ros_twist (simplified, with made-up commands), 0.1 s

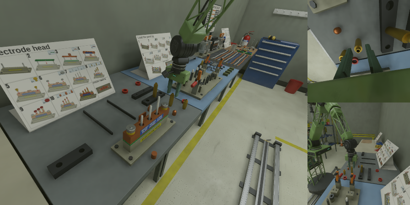R 808 -265 71, 0 0 -100, 99 12 0, 36. Base. Camera 444 304 446, 54 -64 -55, -71 -70 12

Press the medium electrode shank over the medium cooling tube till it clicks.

twist: {linear: {x: 0.003, y: 0.001, z: -0.072}, angular: {x: 0.00, y: 0.00, z: 0.00}}
gripper: {position: 0.036}
cmd_vel: {linear: {x: 0.000, y: 0.000}, angular: {z: 0.00}}
